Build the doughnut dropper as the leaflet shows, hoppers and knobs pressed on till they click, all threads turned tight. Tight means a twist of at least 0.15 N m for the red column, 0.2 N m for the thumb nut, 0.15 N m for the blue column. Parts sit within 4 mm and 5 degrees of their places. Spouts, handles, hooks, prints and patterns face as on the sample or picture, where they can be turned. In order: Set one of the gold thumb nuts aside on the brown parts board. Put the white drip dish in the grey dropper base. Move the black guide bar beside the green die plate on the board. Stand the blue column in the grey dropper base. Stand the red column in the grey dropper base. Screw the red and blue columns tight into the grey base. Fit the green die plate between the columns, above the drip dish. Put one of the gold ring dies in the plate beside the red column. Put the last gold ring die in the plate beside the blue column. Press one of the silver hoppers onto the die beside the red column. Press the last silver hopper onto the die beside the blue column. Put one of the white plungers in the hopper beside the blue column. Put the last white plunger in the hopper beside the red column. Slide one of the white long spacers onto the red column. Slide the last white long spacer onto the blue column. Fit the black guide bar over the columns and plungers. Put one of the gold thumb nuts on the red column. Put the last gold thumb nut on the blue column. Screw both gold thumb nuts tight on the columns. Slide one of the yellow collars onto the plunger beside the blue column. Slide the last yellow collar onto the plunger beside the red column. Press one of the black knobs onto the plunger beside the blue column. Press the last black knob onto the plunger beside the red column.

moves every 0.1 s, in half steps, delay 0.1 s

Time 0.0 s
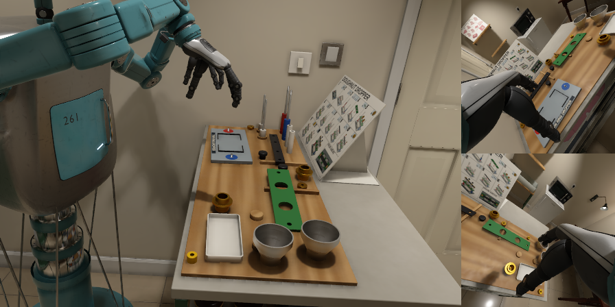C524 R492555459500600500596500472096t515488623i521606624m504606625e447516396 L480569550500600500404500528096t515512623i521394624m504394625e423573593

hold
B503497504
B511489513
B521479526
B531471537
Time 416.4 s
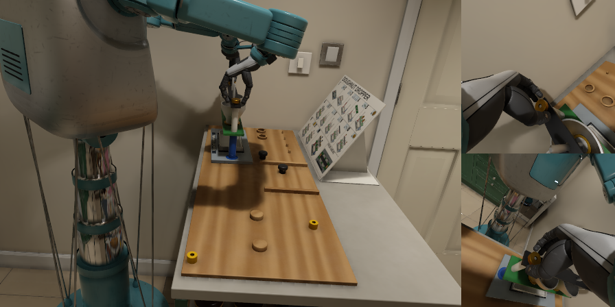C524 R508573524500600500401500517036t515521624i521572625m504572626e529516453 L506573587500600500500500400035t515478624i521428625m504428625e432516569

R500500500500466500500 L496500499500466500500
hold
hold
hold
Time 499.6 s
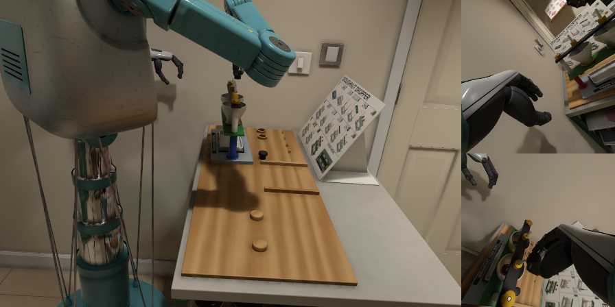C524 R507554542501600500523500597023t515527624i521565625m504565625e523530453 L448577598539591516416542467039t515480625i521427626m504426625e337554574

hold
hold
L500500500
hold
hold
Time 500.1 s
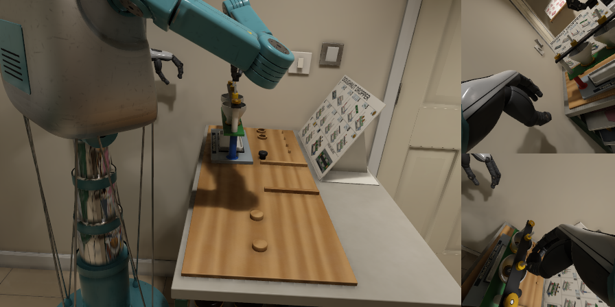C524 R507557543501600500522500597023t515527624i521565625m504565625e523532453 L448577598539591516416542467039t515480625i521427626m504426625e337554574

R502502500
R502506502
R502508502500500502500
R500508500
R500510498
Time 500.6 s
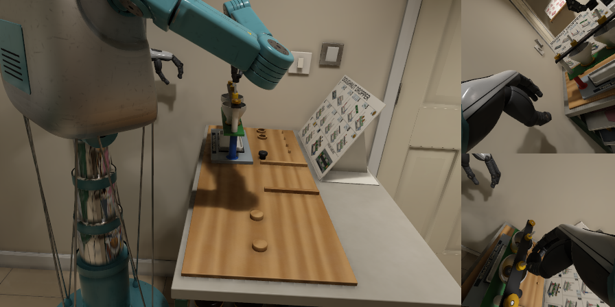C524 R507558543500600500522500598023t515527624i521565625m504565625e523532453 L448577598539591516416542467039t515480625i521427626m504426625e337554574

R500510500
R500510500
R500508500
R500508500t503519495m500493497
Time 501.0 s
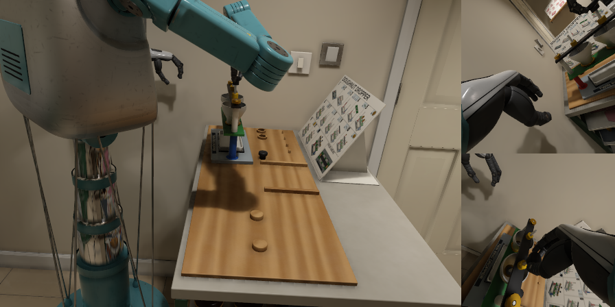C524 R507560543500600500522500597023t515527624i521565625m504565625e522533452 L448577598539591516416542467039t515480625i521427626m504426625e337554574

R500508500
R500508500
R500506500
R500504500
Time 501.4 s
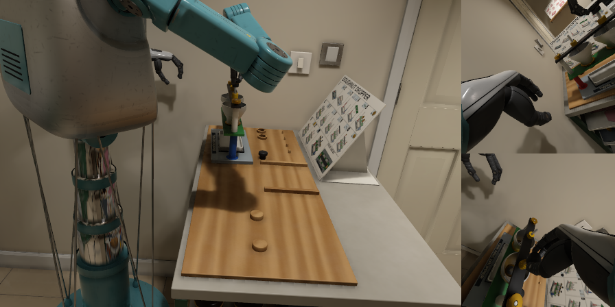C524 R507562543500600500522500597023t516527624i521565625m504565625e522534452 L448577598539591516416542467039t515480625i521427626m504426625e337554574

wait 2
R500504500t502524492i499485495m501492497
R500506500t502525492i499484495
R500508500
R500512500
R500518500
R500520498
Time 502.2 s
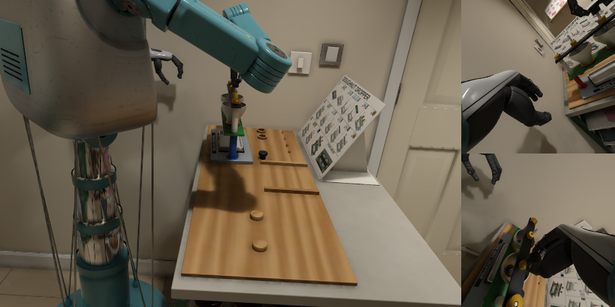C524 R507562543500600501522499597023t516527624i521564625m504565625e522534452 L448577598539591516416542467039t515480625i521427626m504426625e337554574

R500522498
R502524498
R500524498
hold
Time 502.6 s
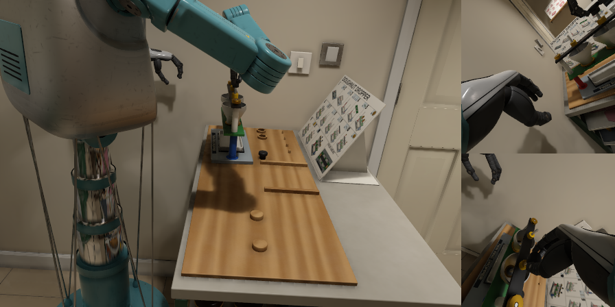C524 R507562543500600501522499597023t516527624i521564625m504564624e522534452 L448577597539591516416542467039t515480625i521427626m504426625e337554574

R502516498
R502508498
R500504498
R500500498
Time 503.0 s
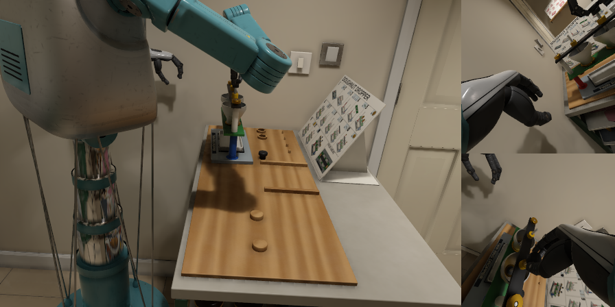C524 R507562543500600500522500597023t516527624i521564625m504565625e522534452 L448577598539591516416542467039t515480625i521427626m504426625e337554574

hold
hold
R500500500t501519494i500487496m500494498
R500498500t500507499i500496499m500498500
Rt500499500i500501500m500501500
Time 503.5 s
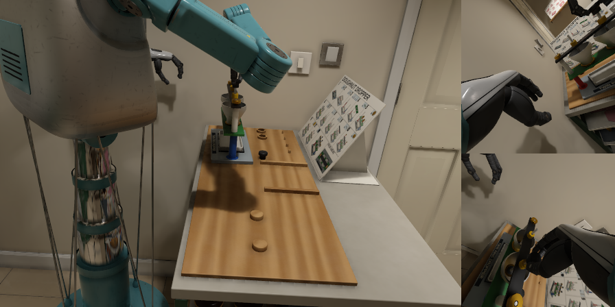C524 R507562543500600500522500597023t516527624i521565625m504565625e522534452 L448577598539591516416542467039t515480625i521427626m504426625e337554574

Rt500499500i499501500m500501500
Rt500498500i499502500m500502500
Rt500498500i500502500m500502500
Rt500495500i500506500m500506500
Rt500492500i500510500m500509500
